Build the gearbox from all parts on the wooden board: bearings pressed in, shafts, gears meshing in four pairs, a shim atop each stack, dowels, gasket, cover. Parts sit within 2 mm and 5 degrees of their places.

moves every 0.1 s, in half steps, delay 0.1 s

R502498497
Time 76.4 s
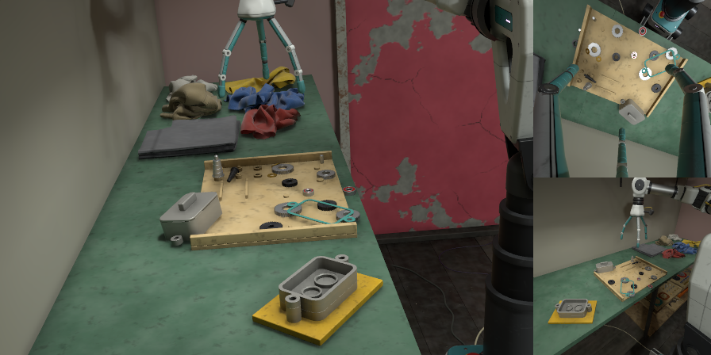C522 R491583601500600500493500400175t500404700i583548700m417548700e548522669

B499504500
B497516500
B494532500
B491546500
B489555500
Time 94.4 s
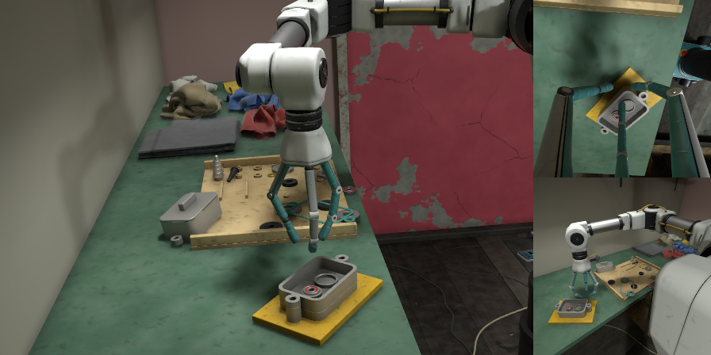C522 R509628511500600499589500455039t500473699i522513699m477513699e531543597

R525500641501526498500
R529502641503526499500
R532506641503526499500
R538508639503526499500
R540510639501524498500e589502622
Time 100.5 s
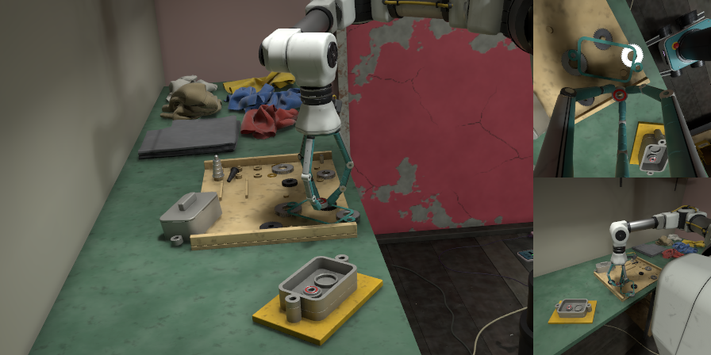C522 R516630544501600500549500413025t500479699i512507699m481511699e545544626

R483486355499502502500e431492384
R488488353499502502500
R494490352499502502500
R500494354
R506500352499502502500
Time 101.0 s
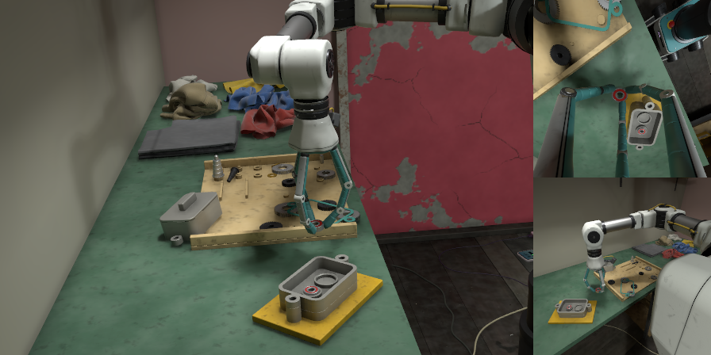C522 R513628514500600500548500412025t500479699i512507699m481511699e531543599

R508508363
R509516380
R508522413
R506526449
R504522479
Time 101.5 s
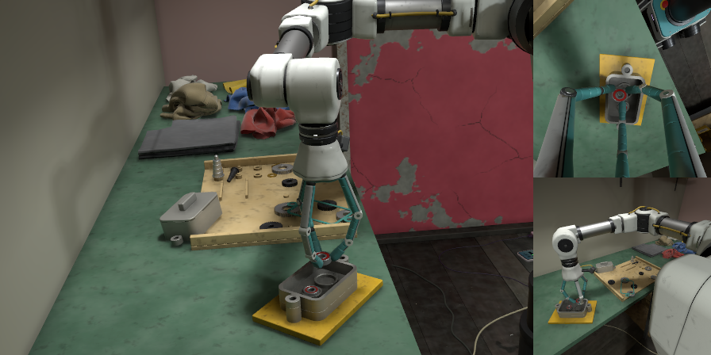C522 R513632491500600501547500412025t500479699i512507699m481511699e527546578

hold
hold
hold
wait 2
R507504497499502502500
R509508496498502503500
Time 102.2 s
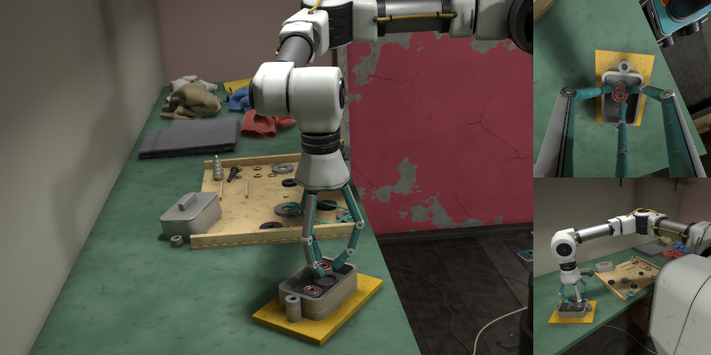C522 R514633491499600500547500412025t500479699i512507699m481511699e527547578

R509514496
R506516499
R503516499t500509498i489494496m513491495
R501512498
R501506498
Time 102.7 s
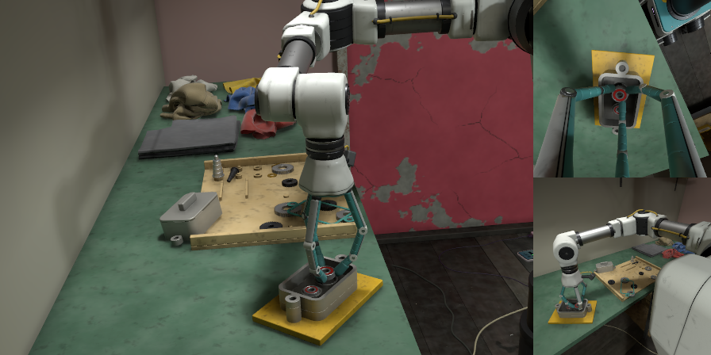C522 R515636491498600499546500411025t500479699i512507699m482511699e527549579

hold
hold
hold
Rt500505499i495497498m507495498
Rt500501500i500500501m500500501
R501500498t500499500i501501500m499501500
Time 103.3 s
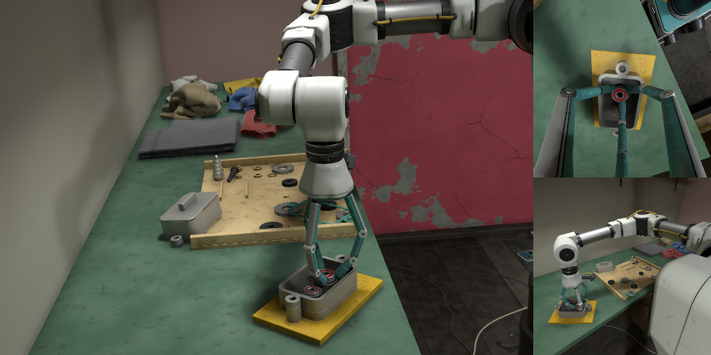C522 R514637491498600499546500411026t500477699i512507699m480512700e527549579

Rt500498500i502501500m499501500
Rt500498500i502501500m499501499
Ri502501500
hold
Rt500501500i502501501
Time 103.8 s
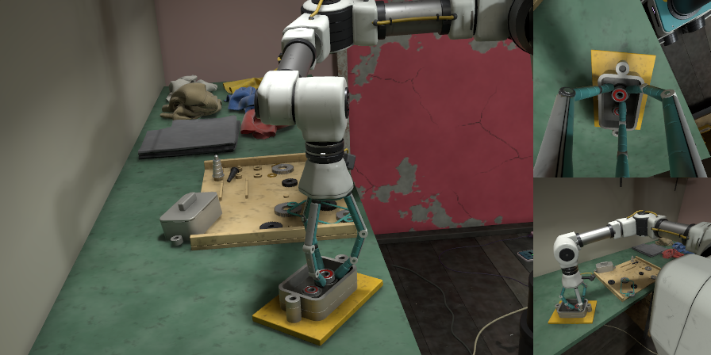C522 R514637491498600499546500411030t500475699i513508698m479513699e527549579

R502496497i503501501
R501490498501500498500m501499500
R499486497t500501500i503502501
R494484498502500497500i504503500
R492486497t500499500i505503500m499500500
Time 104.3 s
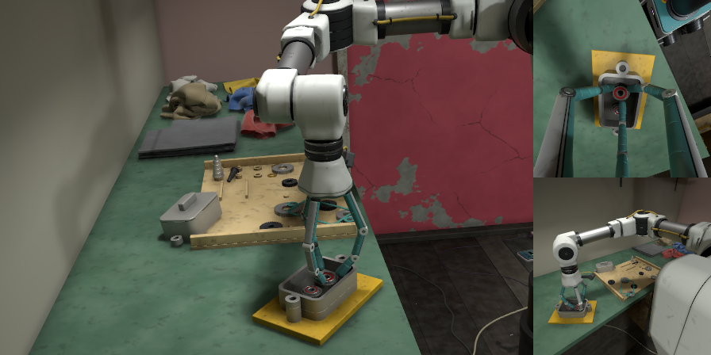C522 R514635491500600499546500411031t500477699i518510699m480512699e527548578

Rt500499500
hold
Ri501501500
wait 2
R501500498t500504500i496498500m503498500
R501502498
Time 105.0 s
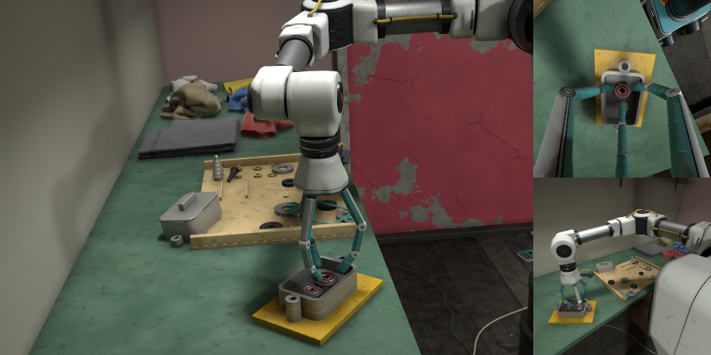C522 R513635491500600500546500411034t500477699i520512699m479512699e527548578

Rt500504500i496498500m503498500
R503502499t500504500i496498500m503498500
R503502499t500504500i496498500m503498500
R503502499t500504500i496497500m503498500
R501504498t500504500i496497500m503498500
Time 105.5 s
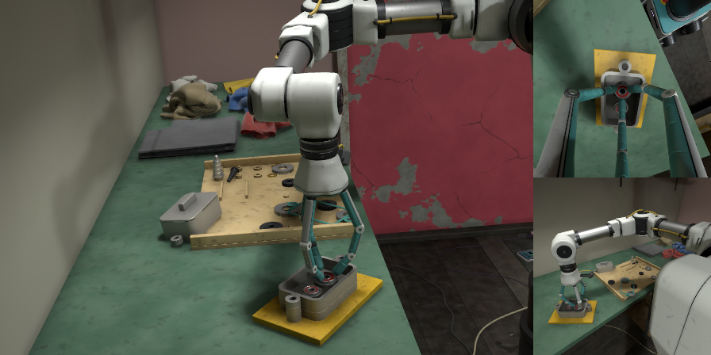C522 R513636491500600500546500411020t500484699i514508699m484509699e527548578

R501504498t500504500i496497500m503498500
R501508498t500504500i496498500m503498500
R501512498t500501500i496498500m503498500
R501518498t500499500m503498501
R501522498m503498501
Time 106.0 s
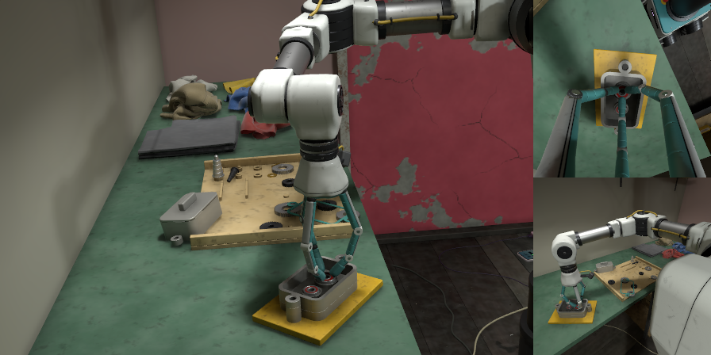C522 R513636491500600500546500411013t500486699i511506699m488506699e527549578

R501526498i496498500m504498500
R500530500
Rm505499500
hold
Rt500499500i500501500
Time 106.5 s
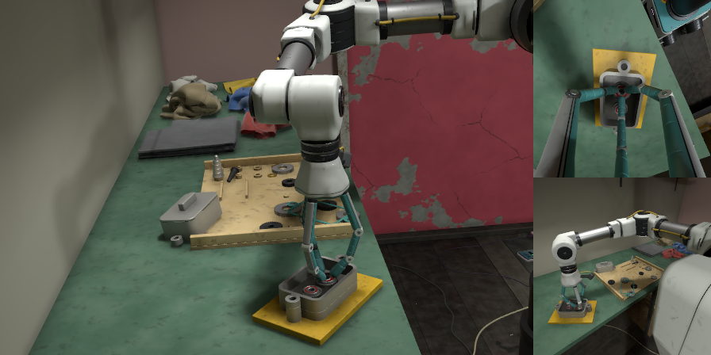C522 R513636491500600499546499411013t500485699i511505699m489505699e527549577

hold
Ri500502501
Ri501503501m503500501
R501516503t500494501i507507502m491507502
R501498503i508509502m489509502
R499478513503494499500t500492501i509509503m487509502
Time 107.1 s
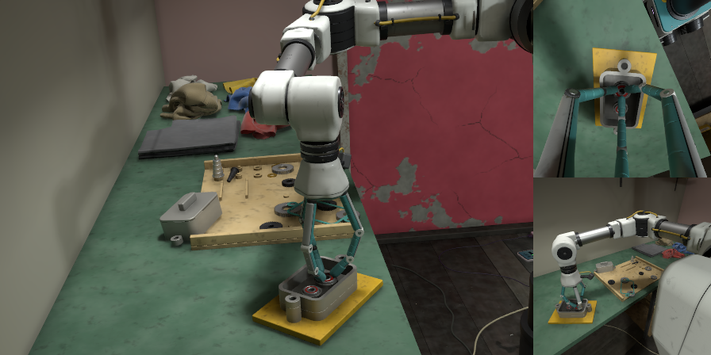C522 R513637491500600500546500411022t500479700i514508698m487508698e527549578

R492460531500484500500t500496500i511509503m486509503
R484452556499472502500t500500499i504502501m495503501
R476456579497462501500t500502500i498498500m502498500
R469468594497454498500t500502500i497496499m505496499
R468476600497452498500i497497499
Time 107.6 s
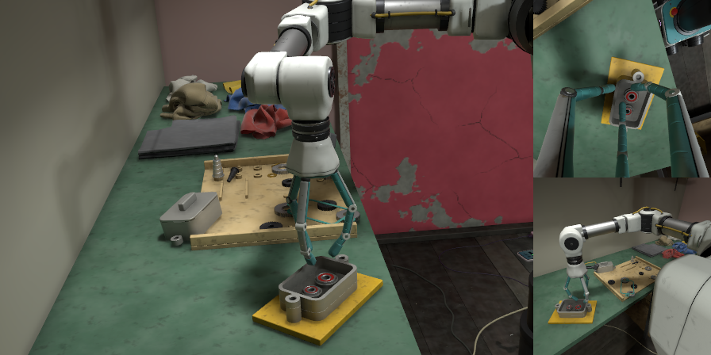C522 R509629503500600498563499422033t500478700i520512700m479512700e529545590

R467482602498450499500e526492594
R468486600497450501500e529494589
R467488602497450501500
R467490602497450501500
R467492602498450499500
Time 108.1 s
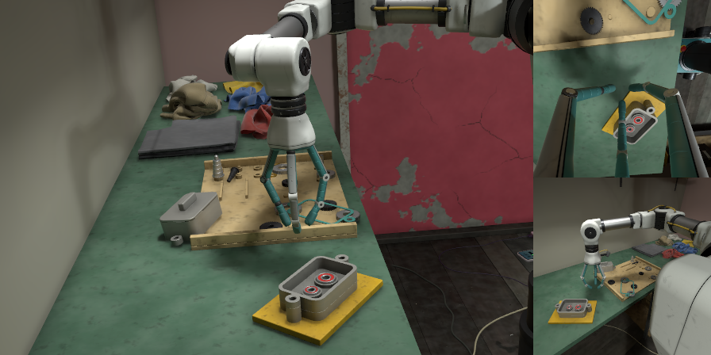C522 R502626524501600496586497449030t500479700i519511699m481511699e535544609

R467494602498450499500
R467494602498450499500
R467494602497450501500
R467494602496450500500
R465496601496450500500
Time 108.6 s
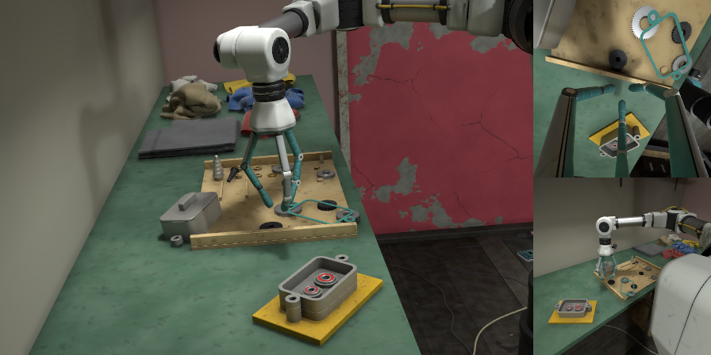C522 R495626546503600494598496483030t500479700i519511699m481511699e543546623

R467496602497450501500
R467498602497450501500
R467498602497448501500
R467500602497448501500
R465500601497450501500
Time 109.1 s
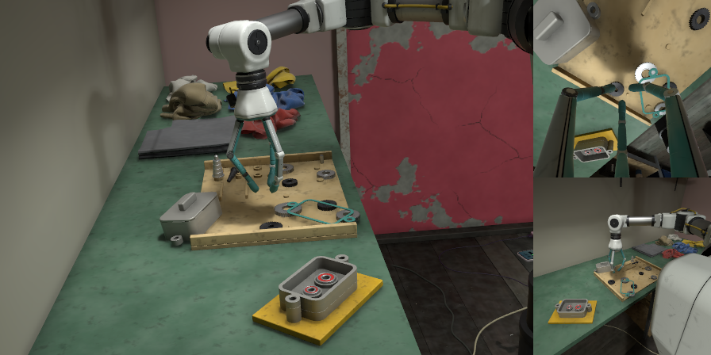C522 R488625567506600493598495519030t500479700i519511699m481511699e550548632

R467498602497450501500
R467498602497450501500e518500521
R467500602497450501500e514500516
R467502602497450501500e510500511
R467502602497450501500
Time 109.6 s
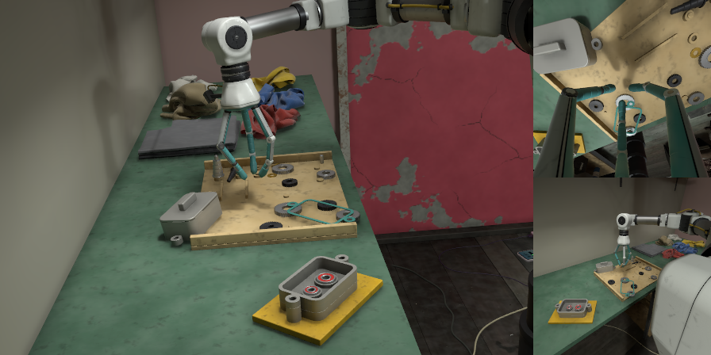C522 R480626591509599493583496555030t500479700i519511699m481511699e553548636

R468504600497450501500
R468504600497448501500
R468506600497448501500
R468506600497448501500
R468508600499450502500
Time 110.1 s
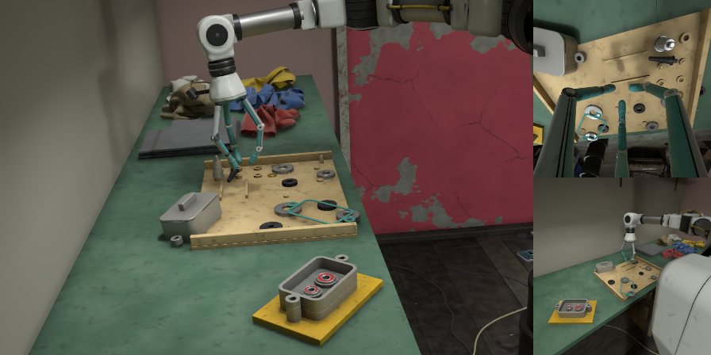C522 R474628612512599493558499582030t500479700i519511699m481511699e553549636

R468510600499450502500
R470516597499452502500
R474522590497456501500
R482526569500466500500
R492526542
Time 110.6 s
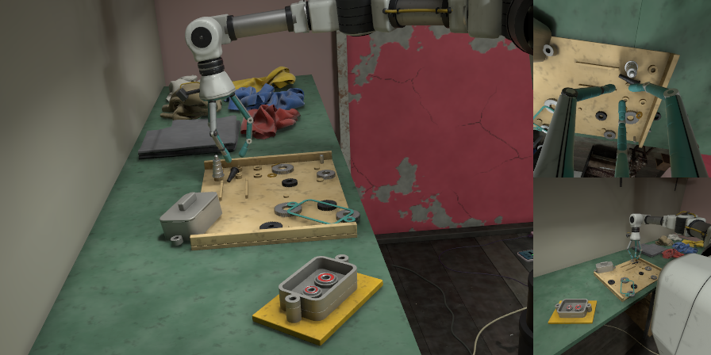C522 R468631630514599495532501595030t500479700i519511699m481511699e548552631

R499522516502490501500
hold
hold
hold
hold
R504496498
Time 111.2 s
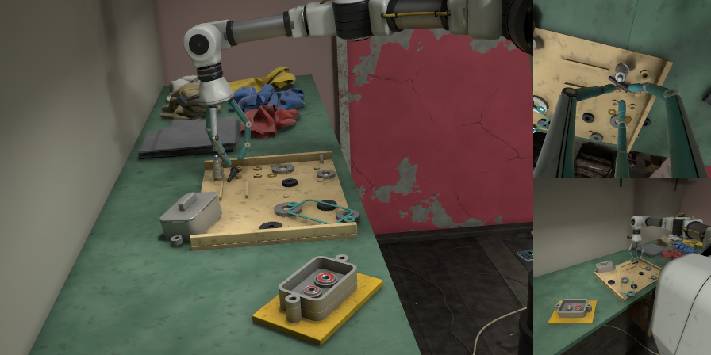C522 R468635633513599496528500596030t500479700i519511699m481511699e548553630

hold
hold
R505496496
hold
hold
R504496498
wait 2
Rt500493501
hold
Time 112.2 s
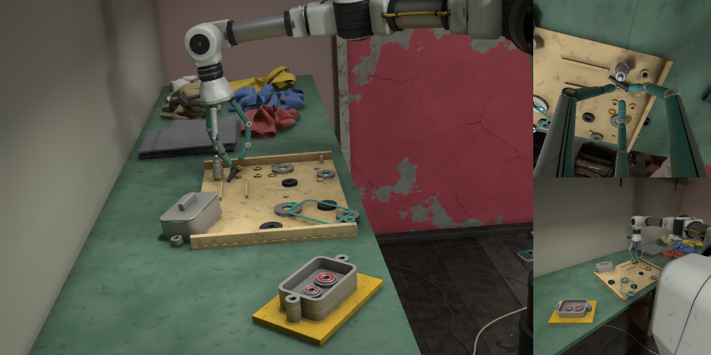C522 R468635633513599496528500596031t500477700i519511699m481511699e548553630

Rt500494501
Rt500495500
Rt500495500
Rt500495500
Rt500495500
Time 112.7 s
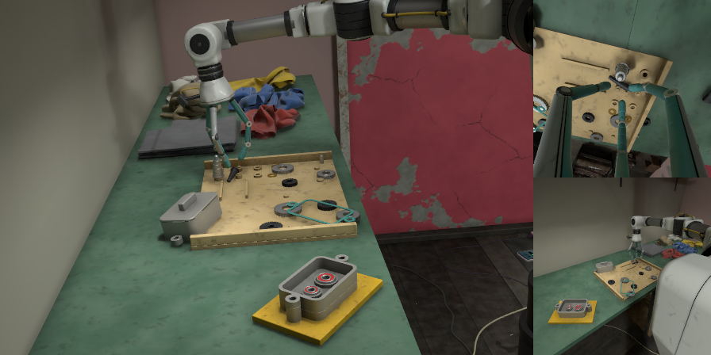C522 R468635633513599496528500596037t500467701i519511699m481511699e548553630

Rt500495500
Rt500495500
Rt500495500
Rt500495500
Rt500495499
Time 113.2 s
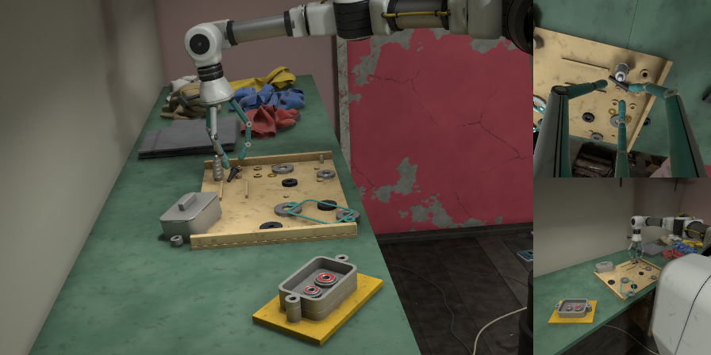C522 R468635633513599496528500596043t500459701i519511699m481511699e548553630

Rt500495499
Rt500495499
R502506497t500495500
R502520497500502500500
R502536497t500498500
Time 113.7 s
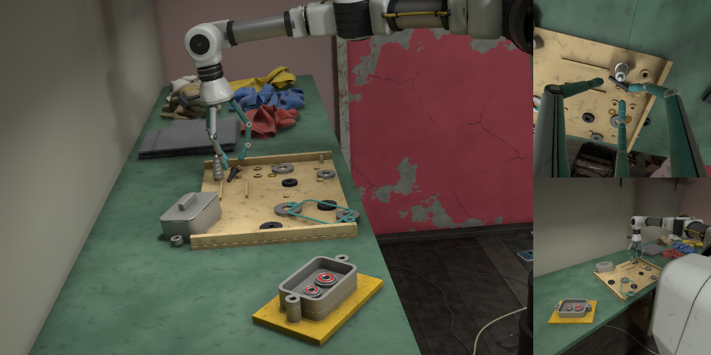C522 R468636632513599496528500596048t500452700i519511699m481511699e548554630

R502542497
R502538497
R502526497
R504514498
hold
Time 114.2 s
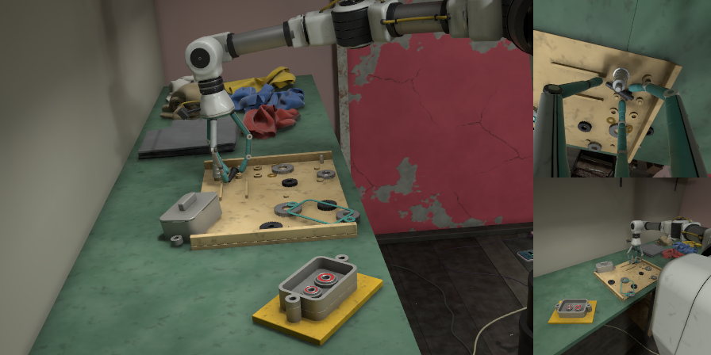C522 R468643632514599496529500596048t500451700i519511699m481511699e547557628

hold
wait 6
Ri501501500m510494497
Ri489494497
Rm510494497
Rm510494496
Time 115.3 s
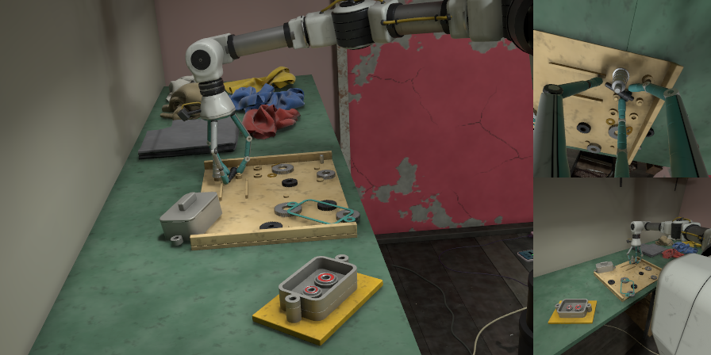C522 R468644632513599496529500596040t500451700i515508698m489506697e547558629

R502498497m511495496
Ri493498498
Ri492499497m509497497
Ri491499497
hold
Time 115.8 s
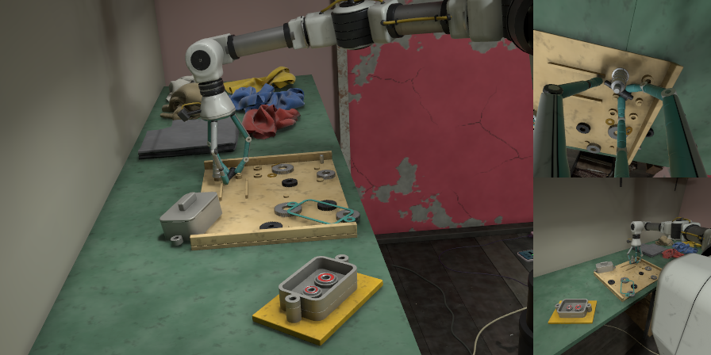C522 R468644632513599496529500596038t500451700i515506698m490505696e547558628

Rm508497497
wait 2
R502490497
R505484496
R508474491501506503500
R513470487500512504500
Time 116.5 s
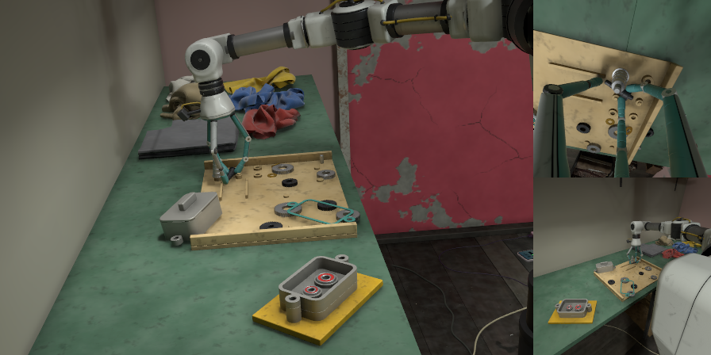C522 R468643632513599496529500596038t500451700i515506698m490504696e548557629

R520472484497526508500
R522478481495536511500
R523484479494544513500
R524488477496548514500
R525490475496548514500
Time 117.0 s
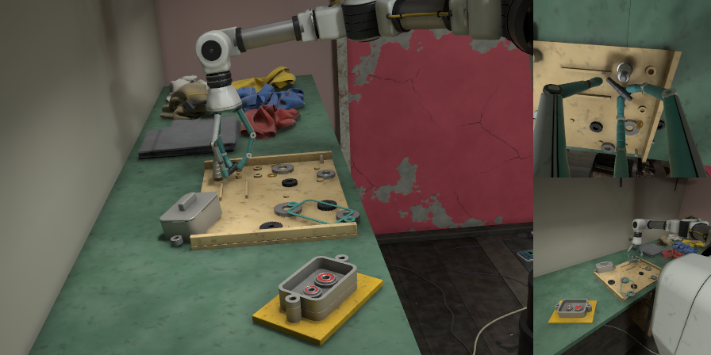C522 R470639629505600492548504587037t500451700i515507698m490502696e557555640

R525492475496548514500
R525492475495548516500
R525494475493548515500
R525496475493548515500e550496536
R526498474493548515500
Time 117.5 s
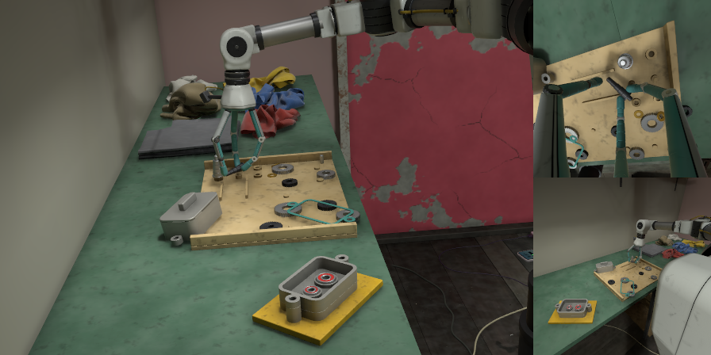C522 R474638624491599490574513565037t500451700i515507698m490502696e569555649

R524498473496548514500
R524498473496548514500
R524500473494548513500
R523502474493548515500
R523504474495548516500
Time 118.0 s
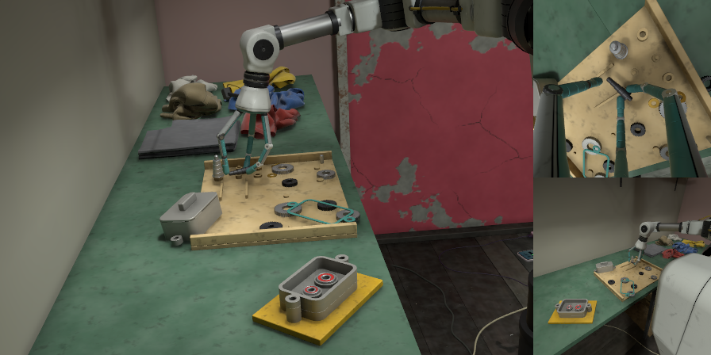C522 R478638619478597492590523536037t500451700i515507698m490502696e578554655

R523506474496546514500
R520512475497542512500
R518516478496534510500
R512518484
R508518491499510502500
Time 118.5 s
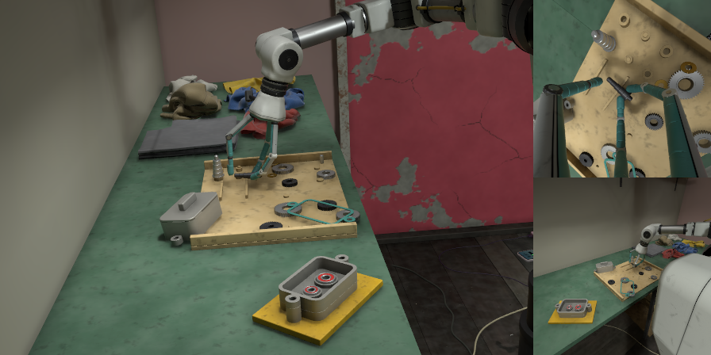C522 R481641615467595498594533507037t500451700i515507698m490502696e582554657

hold
hold
hold
hold
hold
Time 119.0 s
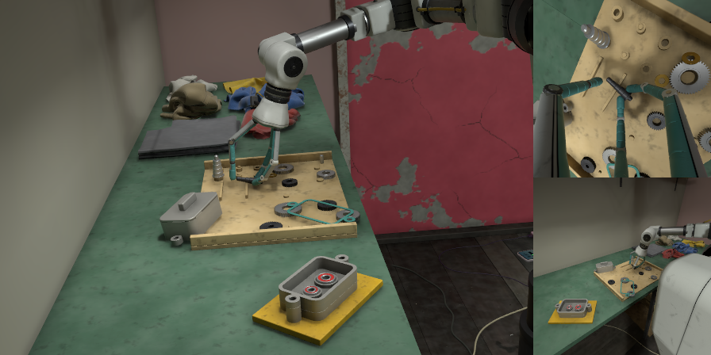C522 R481643614467594498594533505037t500451700i515507698m490502696e582555657

hold
R499496497
hold
hold
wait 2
Rt500493500i506503500m496502499
